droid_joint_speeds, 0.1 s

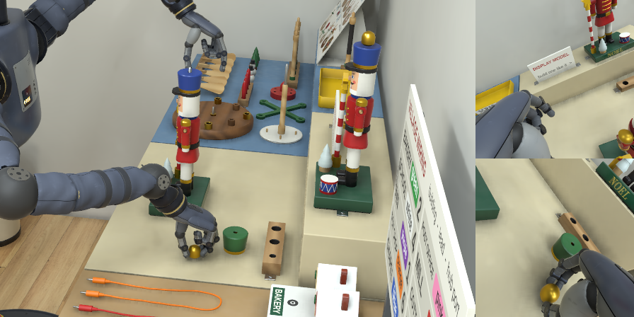R joints 66 59 -84 106 56 -45 30, 549 -230 19, 0 0 -100, 90 44 0, 21, tips 15 27 124, 24 64 125, 7 62 125, -10 40 60, -21 40 55. L joints 132 54 -114 115 89 -62 70, 526 175 312, 1 -24 -97, -100 -4 0, 47, tips 15 -4 124, 15 -89 125, 6 -43 74, -10 -40 66, -22 -39 60. Torso joints 650. Base. Camera 668 -1728 953, -2 90 -42, 100 5 5

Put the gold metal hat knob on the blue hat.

[0.23, 0.09, 0.10, 0.10, 0.43, -0.18, -0.37, 0.93, 0.000, 0.000, 0.000, 0.000, 0.000, 0.000, 0.000, 0.000, 0.000, 0.000, 0.010, -0.009, -0.006, -0.002, -0.016, 0.00, 0.00, 0.00, 0.00, 0.00, 0.00, 0.00, 0.51, 0.000, 0.000, 0.000, 0.000, 0.000, 0.000, 0.000, 0.000, 0.000, 0.000, 0.000, 0.000, 0.000, 0.000, 0.000, 0.000, 0.000, 0.000, 0.00]
